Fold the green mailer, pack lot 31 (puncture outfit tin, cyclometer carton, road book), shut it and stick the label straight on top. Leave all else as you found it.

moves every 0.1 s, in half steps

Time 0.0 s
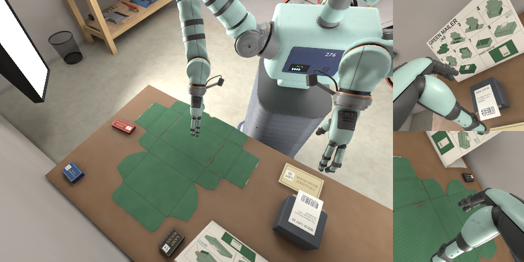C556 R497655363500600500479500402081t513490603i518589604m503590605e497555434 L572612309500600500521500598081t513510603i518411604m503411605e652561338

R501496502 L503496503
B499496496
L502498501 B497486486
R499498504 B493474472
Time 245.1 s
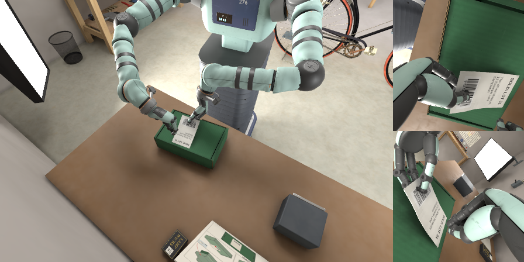C556 R475658357520596482584473453000t511534603i518540605m503541605e432604443 L488662371427547451468413464000t513464604i517456605m504457604e581608371

R530524490i500501500 L507524512
R527522491 L506524510i499513494m501507496
R518512495 L502514507
hold
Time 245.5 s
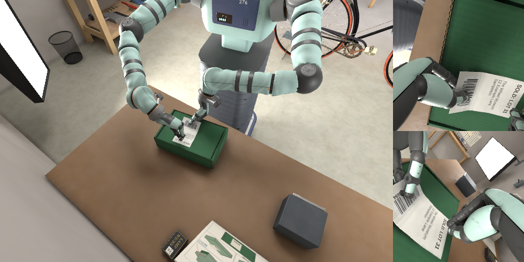C556 R480663354520596482584473453000t511534603i518540605m503541605e437607440 L489667373427547451468413464000t512464604i514456605m505457604e581612372

R501498502
hold
hold
hold
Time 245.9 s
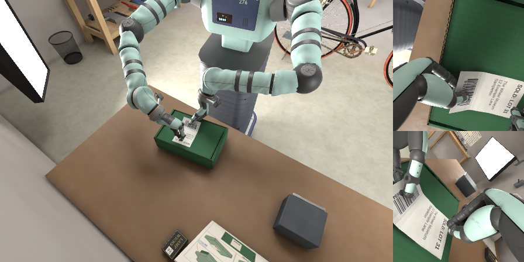C556 R480663354520596481584473453000t511534603i518540605m503541605e437607440 L489667373427547451468413464000t513464604i514456605m505457604e581612372

R499512504
R498526506
R499530504
R499528502
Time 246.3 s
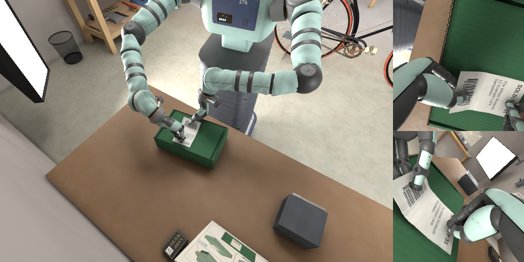C556 R479668354520596481584473453000t511535603i518540605m503541605e438610440 L489667373427547451468413464000t513464604i514456605m505457604e581612372

R501520502t501507498i500498499m500498499
Rt503516493i498489494m501494496
Rt505526486i498482490m501490494
Rt505526486i498483490
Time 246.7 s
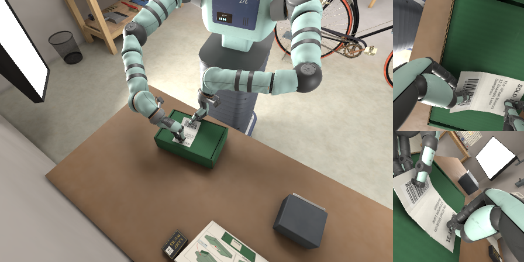C556 R479669355520596481584473453000t510539601i517537604m504541604e438611440 L489667373427547451468413464000t513464604i514456605m505457604e581612372

Lt500498498i501505498m500501500
Lt500510501i501500500m500501500
Ri499485491 Lt500511501i499500500
Rt506524487 Lt501514502i499500500m500500499
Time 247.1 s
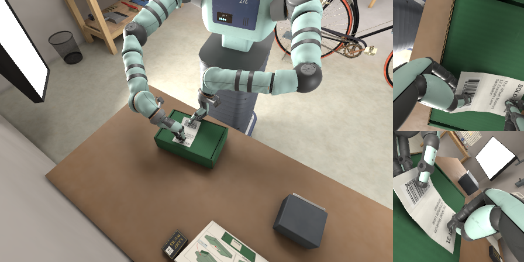C556 R479669355521596481584473453000t510540601i517537603m504542604e438611440 L489667373427547451468413464001t513471605i515457604m505457605e581612372

Lt499514501
Lt498512500i500499500
Lt497510499
Rt504517490i499489494m500492496 Lt498505499
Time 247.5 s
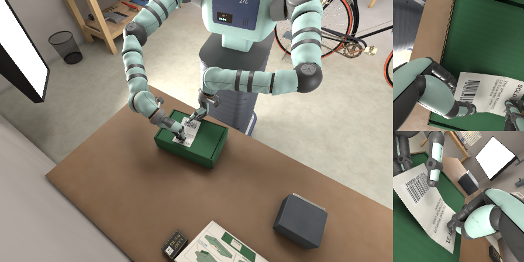C556 R479669355521596481584473453000t511541602i517537603m504542604e438611440 L489667373427547451468413464015t512485605i514457604m505457604e581612372

Rt503510495i500494497m499495498 L502498501
Rt501502498i501500500m499498500 Lt499500500
Rt501497500i501503501m499500501 Lt500499500
Rt500497500i500503501
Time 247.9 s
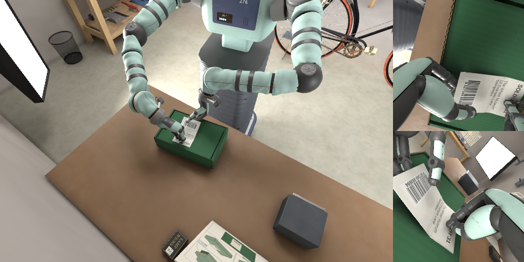C556 R479669355521596481584473453000t511539602i519538604m503542604e438611440 L489667373427547451468413464018t511487605i515457604m505457604e581612372

Rt501503499i500499500m500498500
Rt503515494i498490496m501494498
Rt505525486i497484491m502491495
Ri498484490m501491495
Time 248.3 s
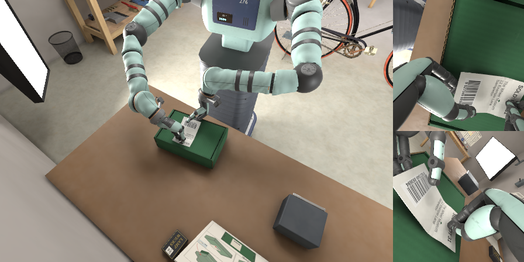C556 R479669354520596481584473453000t509540601i516537604m504542604e438611440 L489667373427547451468413464017t511487605i515457604m505457604e581612372

Ri500484491 L499498498
hold
Rt506523487m497488494
hold
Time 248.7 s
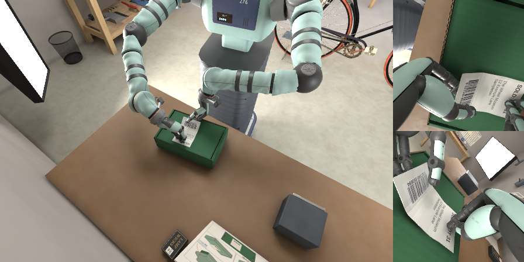C556 R479669354521596481584473453000t511541601i517536603m506543605e438611440 L489666373427547451468413464017t511487605i515457604m505457604e581612372

Ri498485491 L500500500
Rt505518491i499489494m500491496 L503500503t500501500
Rt503510495i500494497m500494498 L511500511
Rt502502499i501500500m500497500 L515498514
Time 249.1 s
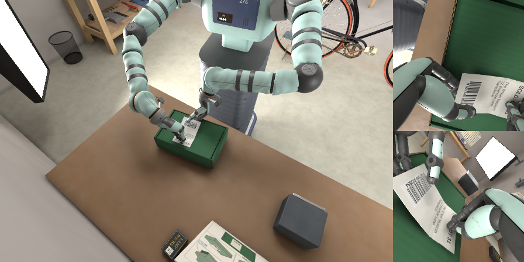C556 R480669355521596481584473453000t510542601i518536603m502542604e438611440 L490667374427547451468413464017t511487605i515457604m505457604e582612372

Rt501496501i501504502m501500501 L508498508
Ri500505502m501500501
hold
L500498500t500501500
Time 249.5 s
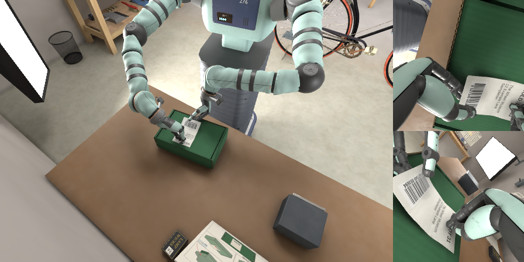C556 R479669355521596481584473453000t510540602i519538604m503543605e438611440 L491667375427547451468413464018t511487605i515457604m505457604e582612372

L512498510
Rt500498500i501503501 L531498529
R504506507 L551496533
R509490519m500499501 L562488515
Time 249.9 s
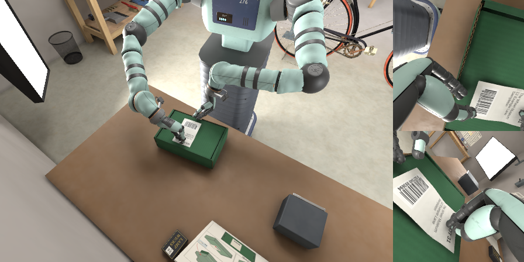C556 R479669355520596481584473453000t510540601i519538604m503543605e438611440 L498666380427547451468412464018t511488605i515457604m505457604e587612371

R517480534t499498501i501502501 L567480498
R524480548i501502501 L571476493
R523492550 L559480496
R513508529 L531490500
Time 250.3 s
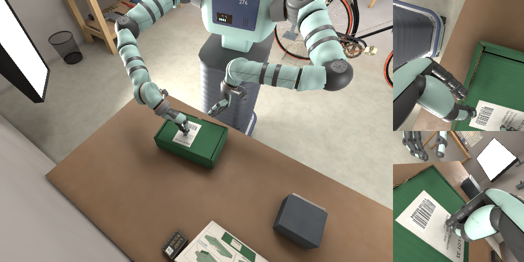C556 R484666363520596481584473453000t510539602i520539605m502543606e431607446 L512662379427547451468412464018t511488605i515457604m505457604e601608370

R504518507
R498522499
R500516500 L498498499
Rt499498500
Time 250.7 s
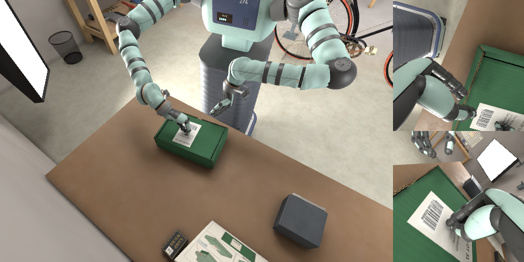C556 R484669364520596481584473453000t510539602i520540605m503542605e431609446 L513662379427547451468413464018t511488605i515457604m505457604e602608371

R500506506
R506492516
R514484531
R523484546
